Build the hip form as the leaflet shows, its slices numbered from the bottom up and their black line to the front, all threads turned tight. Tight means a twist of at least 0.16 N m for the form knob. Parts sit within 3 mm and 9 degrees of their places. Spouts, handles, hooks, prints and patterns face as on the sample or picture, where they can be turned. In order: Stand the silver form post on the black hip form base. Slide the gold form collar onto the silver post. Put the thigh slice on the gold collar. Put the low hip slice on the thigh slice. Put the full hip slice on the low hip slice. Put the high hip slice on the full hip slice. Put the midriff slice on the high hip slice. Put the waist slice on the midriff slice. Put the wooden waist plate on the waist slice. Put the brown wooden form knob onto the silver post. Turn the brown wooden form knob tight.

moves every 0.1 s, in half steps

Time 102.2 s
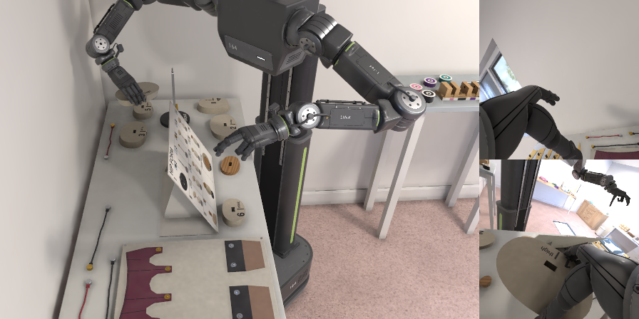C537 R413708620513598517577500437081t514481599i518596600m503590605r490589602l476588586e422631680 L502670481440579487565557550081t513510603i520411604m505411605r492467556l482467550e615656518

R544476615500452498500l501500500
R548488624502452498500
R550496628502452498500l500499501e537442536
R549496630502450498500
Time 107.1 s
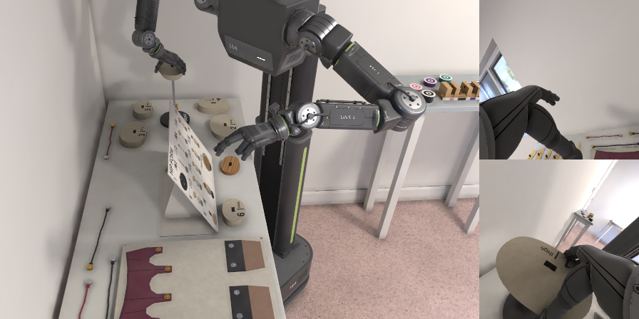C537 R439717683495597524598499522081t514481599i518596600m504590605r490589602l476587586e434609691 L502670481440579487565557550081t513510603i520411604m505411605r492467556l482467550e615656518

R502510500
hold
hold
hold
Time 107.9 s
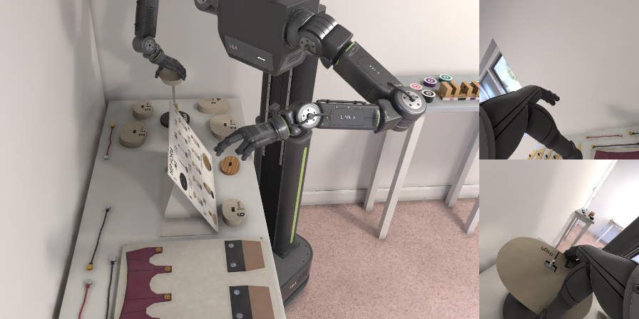C537 R439723683495597524598499522081t514481599i518596600m503590605r490589602l476585586e432614690 L502670481440579487565557550081t513510603i520411604m505411605r492467556l482467550e615656518

R500576502
R502580502
R502584500t494517504l501496502
R502584500
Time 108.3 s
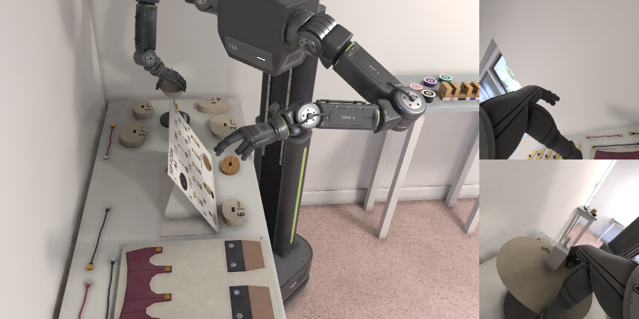C537 R439738684495597524598499522081t514481599i518596600m503590605r490589602l476586587e428625687 L502670481441579487565557550081t513510603i520411604m505411605r492467556l482467550e615656518

R502584498
R502582500
R502580500
R502572500
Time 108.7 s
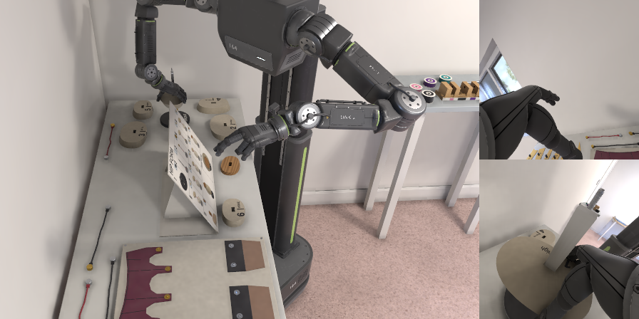C537 R439752683495597524598499522081t514481599i518596600m503590605r490589602l476586587e425638683 L502670481441579487565557550081t513510603i520411604m505411605r492467556l482467550e615656518

R502556500
R502538500
hold
hold
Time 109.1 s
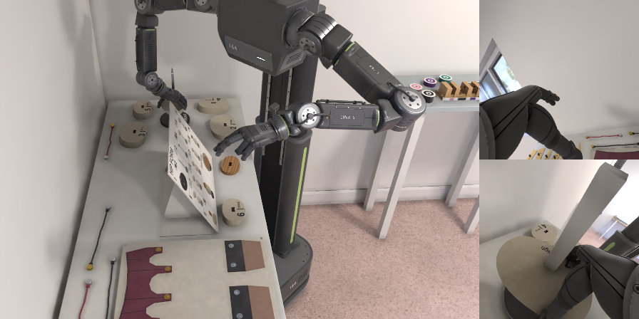C537 R439758683495597524598499522081t515481599i518596600m504590605r490589602l476586587e425645680 L502670481441579487565557550081t513510603i520411604m505411605r492467556l482467550e615656518

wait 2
Rt496513504i500491503m501491501r500495501l501499501
Rt498503501i500497501m500497500r500498501l500499500
Rt500499500i500501500m500501500r500501500l500501499
Rt499499499i500501499m500501499r500501500
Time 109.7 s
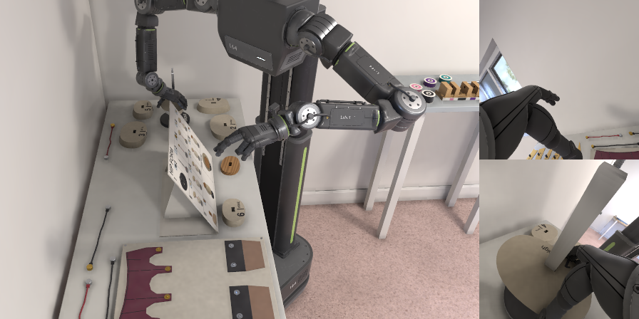C537 R439758683495597524598499522081t516478598i518598599m504591605r490590602l476587586e425645680 L502670481440579487565557550081t513510603i520411604m505411605r492467556l482467550e615656518

Rt498499499i500502499m500502499r500502499l500502499
Rt498499498i500502498m500502498r500502499l500503498
Rt502496497i500506496m500507496r500508495l500509493
R502500500t497492492i500509493m500514490r500518488l498516486
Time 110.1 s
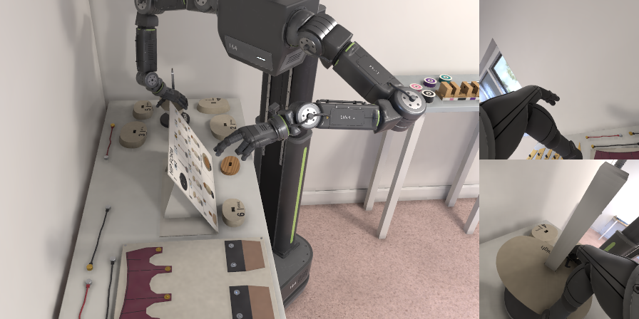C537 R439758683495597524598500522081t516475596i518602596m504596602r490596599l476591583e425645680 L502670481440579487565557550081t513510603i520411604m505411605r492467556l482467550e615656518

Rt497491489i500509493m500516488r500519486l497519480
Rt497495494i500506495m500512491r500512491l498511488
Ri500503498r500504496
hold
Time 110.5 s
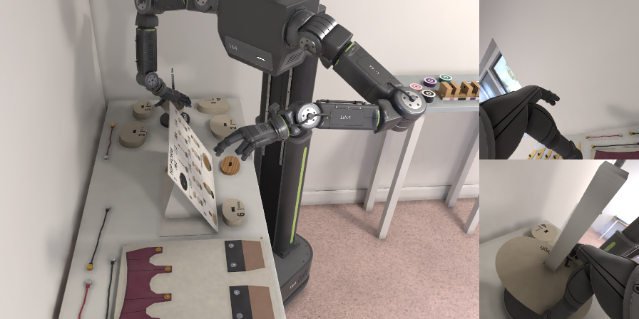C537 R439758683495597524598500522081t513469588i518610590m503610591r490611588l474604571e425645680 L502670481440579487565557550081t513510603i520411604m505411605r492467556l482467550e615656518

Rm500501499
hold
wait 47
R507474495t500501501m500499501r500499501l501500500
R518448489502502500500l501500500
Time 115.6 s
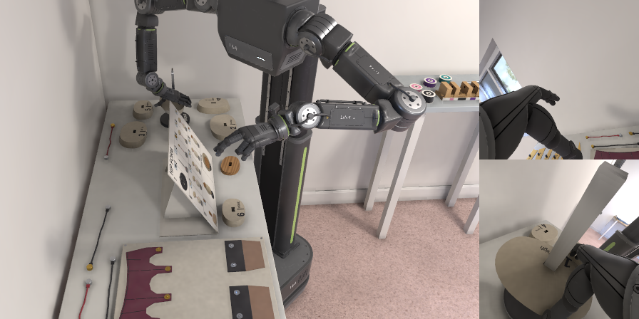C537 R439758683495597524598500522081t513469589i518610590m503611591r490611588l474605571e425645680 L502670481440579487565557550081t513510603i520411604m505411605r492467556l482467550e615656518

R550432478506504501500l500500499
R586436468512506502500
R618458463514508502500
R633484465516510503500
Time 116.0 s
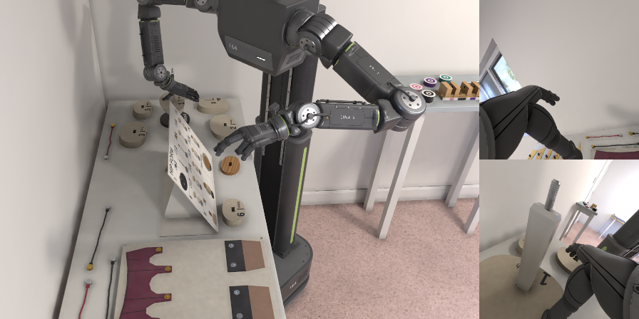C537 R450747679494595529598500520081t513470589i518610590m503610592r490610588l475603572e426638683 L502670481440579487565557550081t513510603i520411604m505411605r492467556l482467550e615656518

R637514470516510501500e500560478
R634538476516510501500
R629556479516510503500
R627566482518510503500
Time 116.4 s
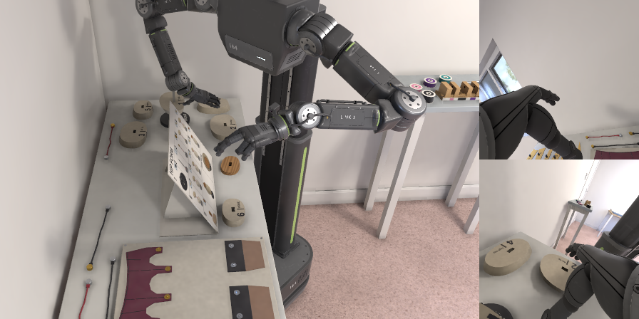C537 R473752675495592539599499514081t513470589i518610590m503610592r490610588l475603572e426650679 L502670481440579487565557550081t513510603i520411604m505411605r492467556l482467550e615656518

R620570485516508503500
R608572487514508502500
R576568492
R543560495
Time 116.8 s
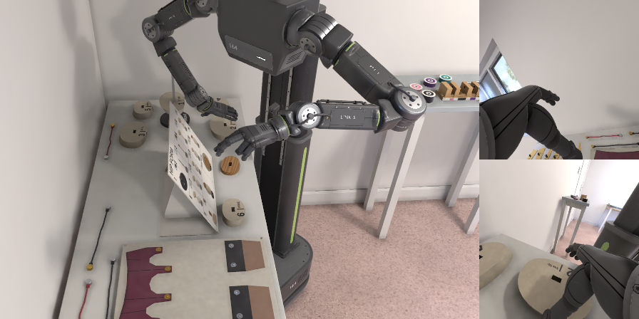C537 R490764673495588547600500510081t513470589i518610590m503610592r490610588l475603572e432668672 L502670481440579487565557550081t513510603i520411604m505411605r492467556l482467550e615656518

R519540497
hold
hold
hold
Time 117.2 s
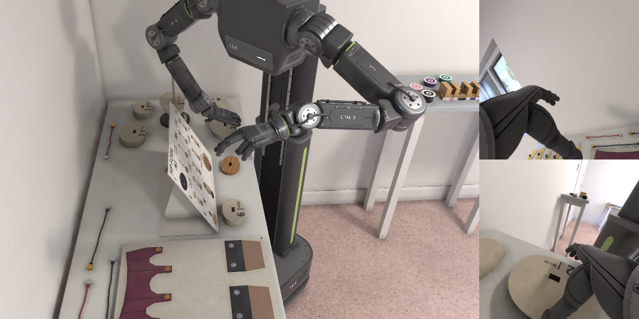C537 R493769672496588547600500509081t513470589i518610590m503610592r490610588l475603572e435673670 L502670481440579487565557550081t513510603i520411604m505411605r492467556l482467550e615656518

R500500502
hold
hold
hold
R500500502
hold
R500500502
R500500502
hold
R500500502
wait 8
R500502500
R500506500
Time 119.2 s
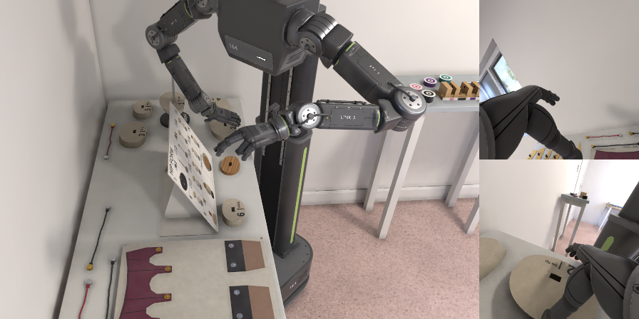C537 R492769672496588547600500509081t513470589i518610590m503610592r490610588l475603572e435672670 L502670481440579487565557550081t513510603i520411604m505411605r492467556l482467550e615656518

R500510502
R500512502
R502512502
R502512500
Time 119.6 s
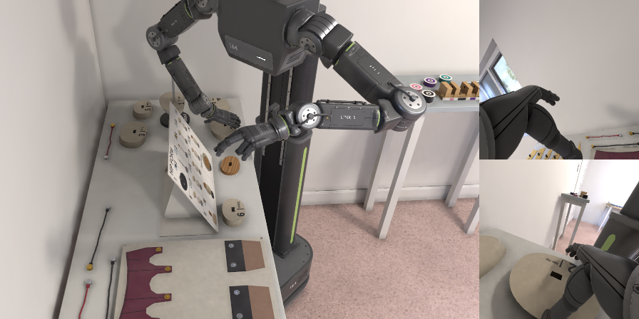C537 R492771672496588547600500509081t513470589i518610590m503610592r490610588l475603572e435673669 L502670481440579487565557550081t513510603i520411604m505411605r492467556l482467550e615656518

R502512500
R500512500
R500512500
R500514500
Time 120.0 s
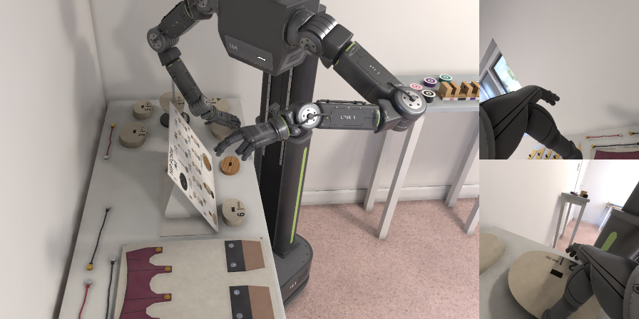C537 R492773672496588547600500509081t513470589i518610590m503610592r490610588l475603572e436675669 L502670481440579487565557550081t513510603i520411604m505411605r492467556l482467550e615656518

R500514502
R502514500
R500512500
R500512500
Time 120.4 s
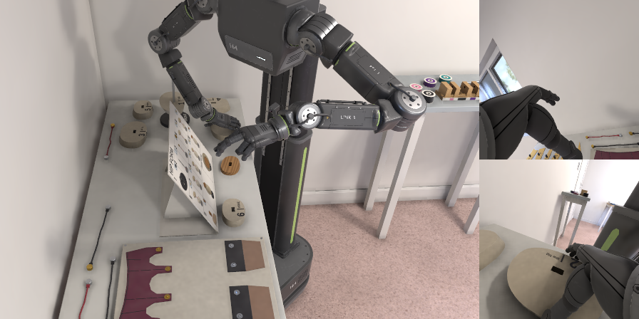C537 R492775672496588547600500509081t513470589i518610590m503610592r490610588l475603572e437676668 L502670481440579487565557550081t513510603i520411604m505411605r492467556l482467550e615656518

R500510502
hold
hold
R500502502502500500500l500501499
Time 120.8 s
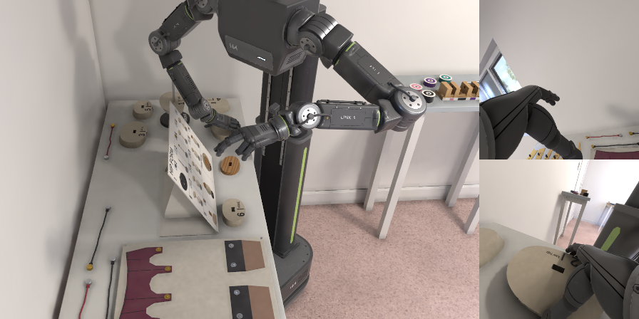C537 R492776672496588546600500509081t513470589i518610590m503610592r490610588l475604572e437677667 L502670481440579487565557550081t513510603i520411604m505411605r492467556l482467550e615656518

hold
Rl499501499
R502502500l499501498
hold
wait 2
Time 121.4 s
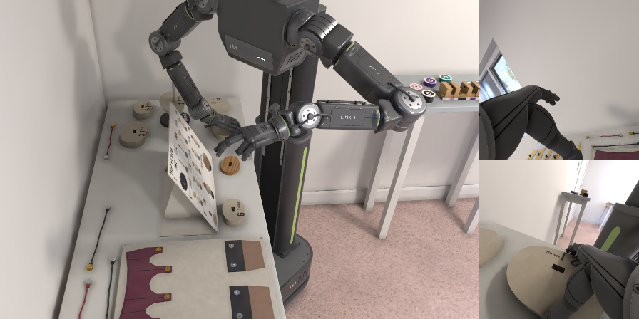C537 R493776672496588547600499509081t513470589i518610590m503610592r490610589l475604571e438677667 L502670481440579487565557550081t513510603i520411604m505411605r492467556l482467550e615656518

hold
Rt500502502i500498502m500497502r500497502l501497503
Rt500504505i500495504m500495504r500495504l501495506
Rm500495504l500499501
Rt500504503i500495504m500495504r500496504
Ri500495504m500495504r500496504
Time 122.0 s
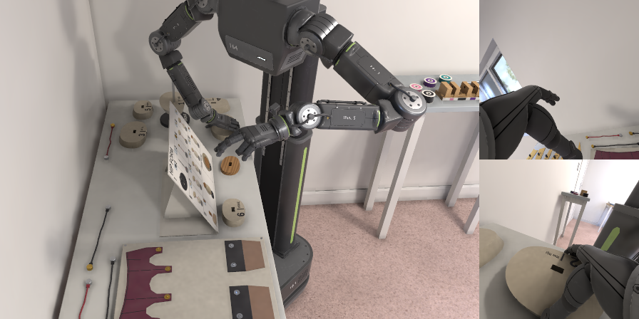C537 R493776672496588547600499509081t513473593i518605594m503604596r490605593l475603573e438677667 L502670480440579487565557550081t513510603i520411604m505411605r492467556l482467550e615656518

Rt499498498i500501500m500495504r499500500
Rt499497498i500501499m500497502r500500499
Rt499505503i500495503m500499500r500497501l500499502
Rm500498499r500499501
Rt500507504i500494503m500498500
Rt500504502m500497501r500499501
Rt499502501r500497501l499500500
hold
Rr500498501
Rr500501500
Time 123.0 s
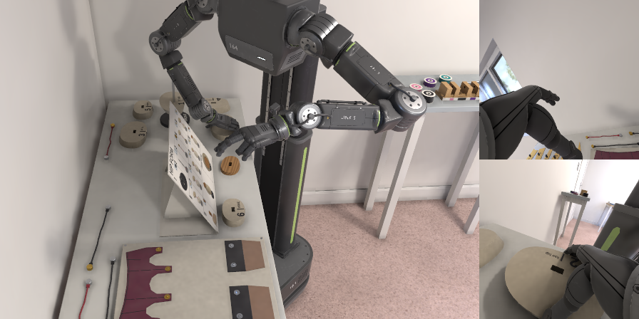C537 R493776672496588547600499509081t513474593i518604595m503602598r490605593l475602573e438677667 L502670481440579487565557550081t513510603i520411604m505411605r492467556l482467550e615656518

hold
Rr500499501
hold
hold
R500500502500500500500
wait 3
Ri499497502l501500500
Rt500501501i500499501m500499501
R500504502t500500499i500500499m500501500r500501500l499500500
Rt500499499i500501499m500501499r500501499l499501499
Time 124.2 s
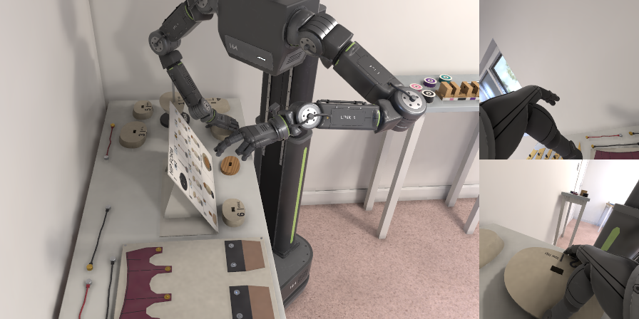C537 R493776672496588547600499509081t513473593i518603595m504602598r490604594l475602574e438677667 L502670481440579487565557550081t513510603i520411604m505411605r492467556l482467550e615656518

Rt500498498i500502498m500502498r500502498l499501498
Rt500498498i500503498m500503497r500503498l499502498
Rt501498498i500503497m500504497r500504497l499502497
Rt501499498l499503496
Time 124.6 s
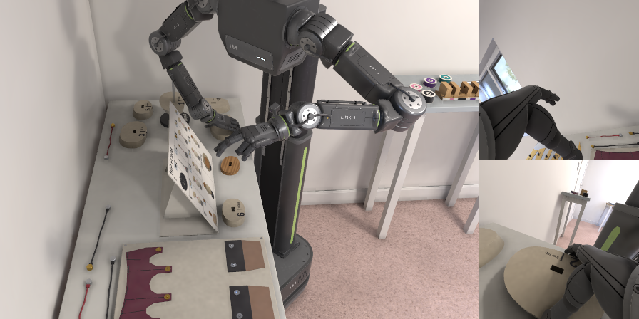C537 R493777672496588547600499509081t514470590i518607592m503605595r490608591l474604571e438677667 L502670481440579487565557550081t513510603i520411604m505411605r492467556l482467550e615656518

hold
Ri500501500l499501498
Rl500499500
Rl500499501
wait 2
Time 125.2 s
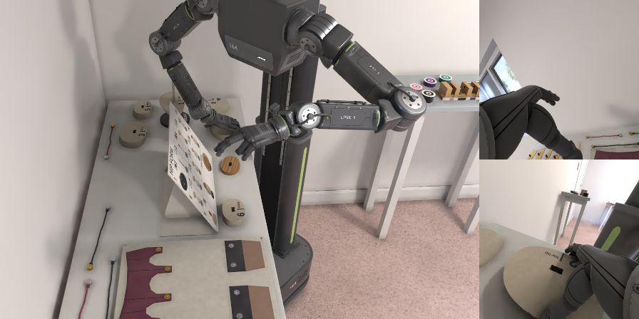C537 R493777672496588547600499509081t515470589i518608592m503606594r490609590l475603572e438677667 L502670481440579487565557550081t513510603i520411604m505411605r492467556l482467550e615656518

Rt499501501
R500502500
R500504500l499502498
R500506500t498501501l499502497
R500506502
R500506502l499502497
R500500502l499501498
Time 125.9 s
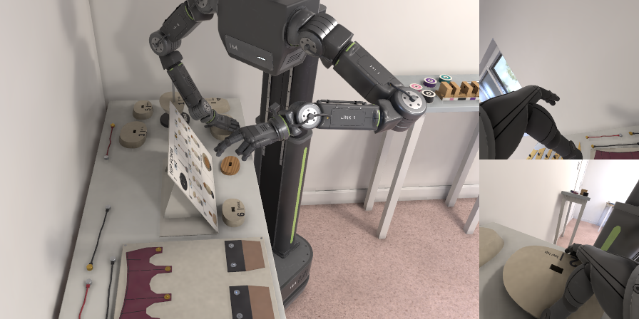C537 R493777672496588547600500509081t515469589i518608592m503606594r490609590l474604571e438678667 L502670481440579487565557550081t513510603i520411604m505411605r492467556l482467550e615656518

hold
Rl499501498
hold
Rt498501500
hold
Rt497501500
R500502502500500500500t497503504i499496503m500496503r500495504l500499501
Rt498504505i499495504m500495504r500494504l501499501
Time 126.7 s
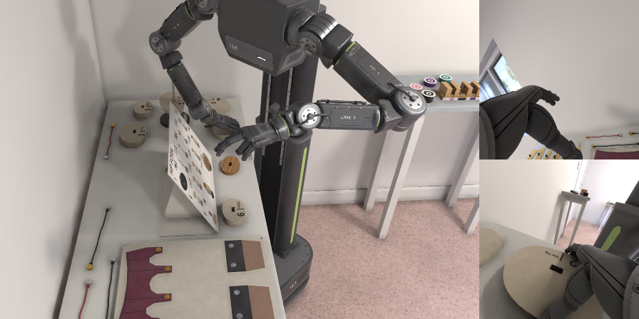C537 R493777672496588547600500509081t514470589i518607592m503606595r490608590l474604571e438677667 L502670481440579487565557550081t513510603i520411604m505411605r492467556l482467550e615656518

Ri499495504r500494504
Rt498500501i500495504m500495504r500494504
R500502502t498499498i500499500m500495503
Rm500495503r500501500
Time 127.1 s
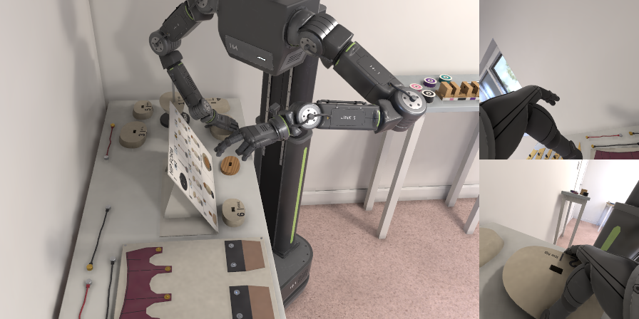C537 R493777672496588547600500509081t515470591i518603595m504599600r490602595l475603573e438677667 L502670481440579487565557550081t513510603i520411604m505411605r492467556l482467550e615656518

Rt498501500i500498501m500499501r500499500l500499501
Rt498507505i500495503m500499500r500498501
Rt498506504m500498500r500498501l500499502
Rm500497500
Rm500497501
Rt498504503
Rl500501499
hold
hold
hold
Rt498502501m500496501l500499501
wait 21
Rt498502501i499497502r500498501l500501499
hold
hold
hold
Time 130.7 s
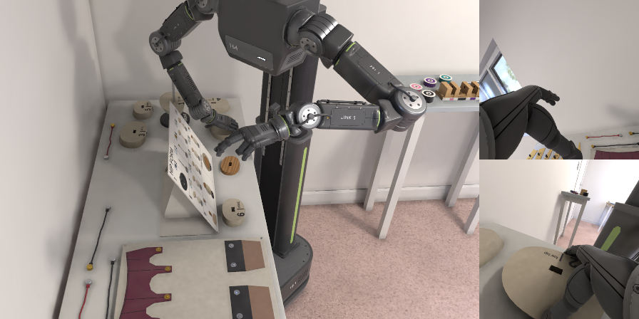C537 R493777672496588547600500509081t514471591i518602596m503598600r490601595l475602574e438677667 L502670481440579487565557550081t513510603i520411604m505411605r492467556l482467550e615656518

hold
hold
hold
hold
hold
hold
hold
hold
hold
Ri500498501l500499501
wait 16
R500480502
R498456502
R498430502t500503502i499497501m500496501l500501499
R495418505t500506504i500495502m500499500
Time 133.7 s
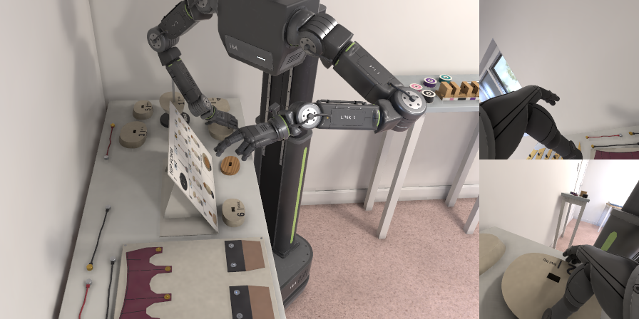C537 R492771672496588547600500509081t513473592i517600597m503595601r490600596l475602574e435674669 L502670481440579487565557550081t513510603i520411604m505411605r492467556l482467550e615656518

R485408520500496500500t500506504
R479416527500496502500t499498499i501503499m500503500l500499501
R482444523t500501501i500499501m500498502r500496503l501496505
Rt500501501i500499502m500497503
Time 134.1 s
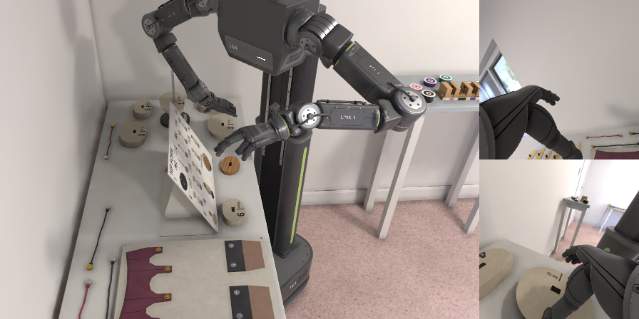C537 R490758675494588547599501511081t513475594i518599598m503596601r490599597l475601574e431663675 L502670481440579487565557550081t513510603i520411604m505411605r492467556l482467550e615656518

Ri500496503m500496503r500496503
Rt500502502i500496503m500496503r500495503l501496504
Rt500503502i500494503m500495501r500495503l500496504
Rt500499499i500506495m500510493r500507495l500501499
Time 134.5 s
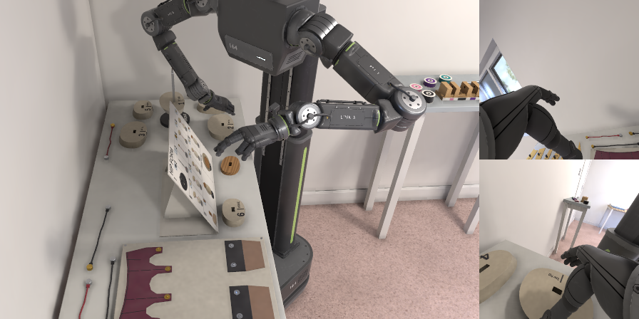C537 R489757676494588547599501511081t513479598i518594602m503591605r490593601l476596579e430662676 L502670481440579487565557550081t513510603i520411604m505411605r492467556l482467550e615656518

Rt500492494i500514490m500517489r500515490l498507493
Rt500490492i500515489m500515490r500513491l499507493
Ri500510493m500510492r500507494
Rm500505496r500505496l499503496
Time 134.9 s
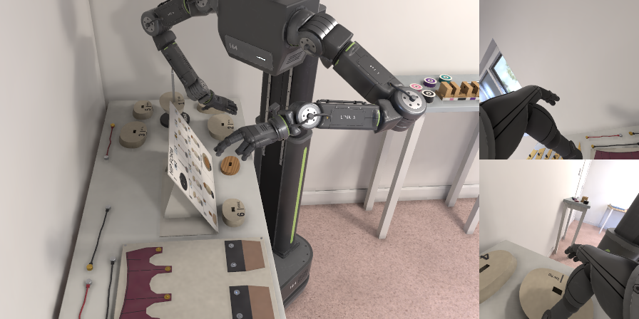C537 R489757676494588547599501511081t513470591i518608592m503606594r490606592l475603573e430662676 L502670481440579487565557550081t513510603i520411604m505411605r492467556l482467550e615656518

hold
hold
hold
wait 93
R501510494492502499500t500499499i500501499m500501499r500501499l499502497
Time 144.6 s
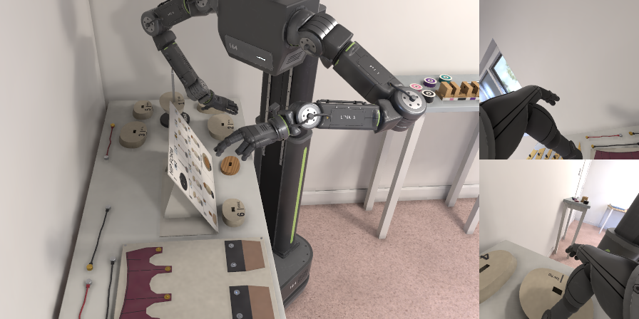C537 R489757676494588547599501511081t513470590i518609591m503610592r490610589l475603573e430662676 L502670481440579487565557550081t513510603i520411604m505411605r492467556l482467550e615656518

R502522486482502497500l499503497
R502540478474504498500
R502550476472504497500
R501554482478504498500
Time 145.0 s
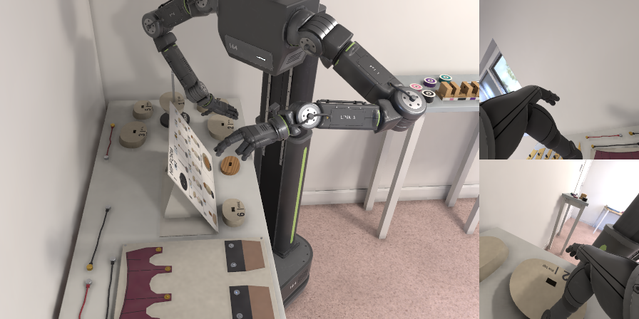C537 R489763672497594535600500509081t513469589i518610590m503611591r490611588l474605570e431663675 L502670481440579487565557550081t513510603i520411604m505411605r492467556l482467550e615656518

R502550490486502498500
R501534496
R500518498496500499500
hold
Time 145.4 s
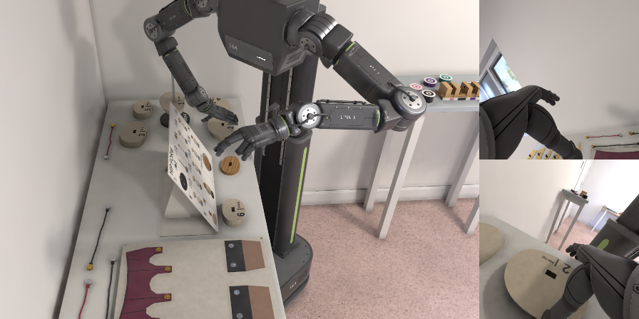C537 R490769671498595531600500508081t513469589i518610590m503611591r490611588l474605570e433667674 L502670481440579487565557550081t513510603i520411604m505411605r492467556l482467550e615656518

hold
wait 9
R502504502
R502508502
R502512502
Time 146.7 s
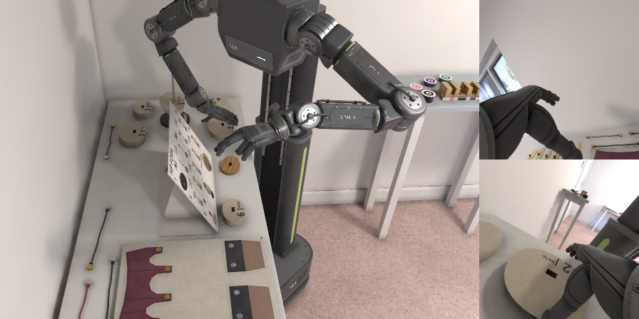C537 R490770671498595530600500508081t513469589i518610590m503611591r490611588l474605570e433667674 L502670481440579487565557550081t513510603i520411604m505411605r492467556l482467550e615656518

R502514500
R502514500
R502514500
R502514502
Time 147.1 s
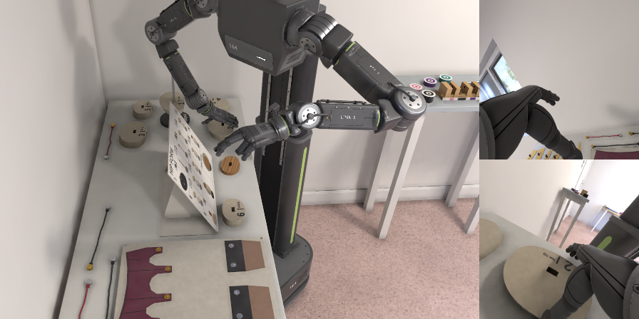C537 R490772671498595530600500508081t513469589i518610590m503611591r490611588l474605570e434669673 L502670481440579487565557550081t513510603i520411604m505411605r492467556l482467550e615656518

R500514502
R500514500
R500514500
R502514500
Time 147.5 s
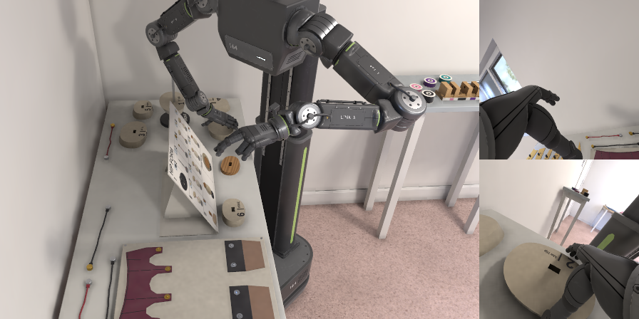C537 R490775671498595530600500508081t513469589i518610590m503611591r490611588l474605570e435671672 L502670481440579487565557550081t513510603i520411604m505411605r492467556l482467550e615656518

R502514502
R500514502
R500514502
R500510500
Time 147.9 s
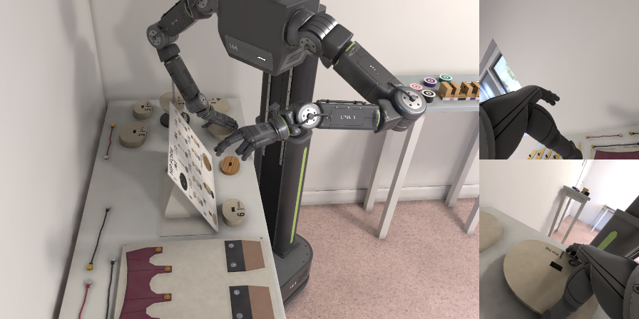C537 R490777671498595530600500508081t513469589i518610590m503611591r490611588l474605570e435672671 L502670481440579487565557550081t513510603i520411604m505411605r492467556l482467550e615656518

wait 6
Rt499500500
Ri500498502m500499501r500498501l500499501
Ri500494505m500495504r500494504l501497504
hold
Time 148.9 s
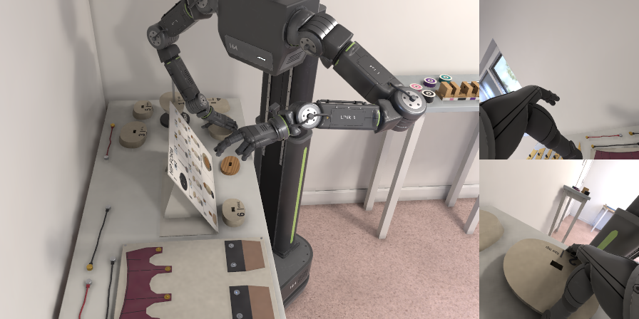C537 R490777671498595530600500508081t513469589i518608592m503608593r490608590l474604572e436673671 L502670481440579487565557550081t513510603i520411604m505411605r492467556l482467550e615656518

Ri500499501m500495504r500495504
Rm500495504r500496503l501496504
Rm500495504r500496503l501495505
Ri500499500m500497502r500501500l501496504
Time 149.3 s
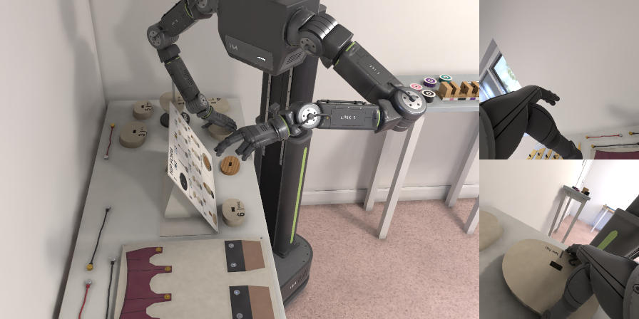C537 R490777671498595530600500508081t513469589i518608592m503603597r490604593l476599577e436673671 L502670481440579487565557550081t513510603i520411604m505411605r492467556l482467550e615656518

Rt500505504i500494504m500499500r500500501l501497503
Rt500506504r500499500l500501500
Rt500506505i500494504m500498500r500498501
Rl500499500
Rt499504503m500498501
Ri499495503
Rt499503502i499494503m500498501
hold
Rm500498501
R498504502502500502500i500495503
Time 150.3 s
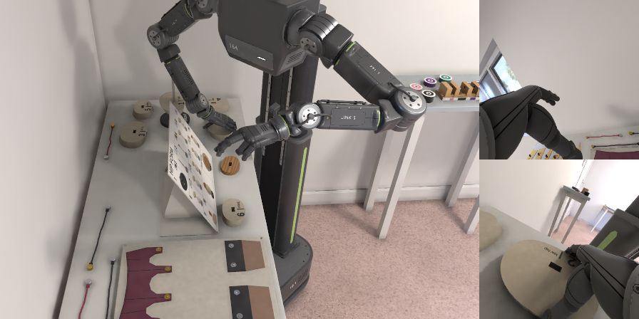C537 R490777671498595530600500508081t514473593i518604595m504602598r490603594l476598578e436673671 L502670481440579487565557550081t513510603i520411604m505411605r492467556l482467550e615656518

hold
hold
hold
hold
hold
hold
hold
Rt500502501l499499501
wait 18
R498502502
R498500502
hold
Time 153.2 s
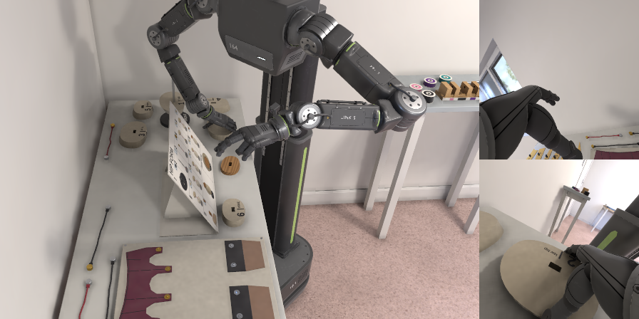C537 R490777671498595531600500508081t514473593i518604595m504601598r490603594l476598578e436673671 L502670481440579487565557550081t513510603i520411604m505411605r492467556l482467550e615656518

R500500502t500503502i499495503
R500500502
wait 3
R500500502500500500500
hold
Rt499504502i500495503m500498501
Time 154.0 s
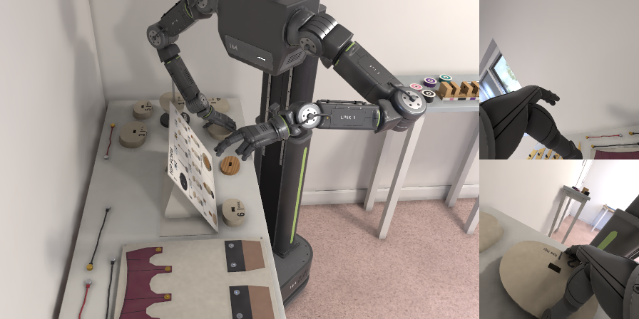C537 R490776671497595531600500508081t514473593i518603596m504600598r490603594l476597579e435672671 L502670481440579487565557550081t513510603i520411604m505411605r492467556l482467550e615656518

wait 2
Rt496504503
Rt490506504
hold
Rt494506503
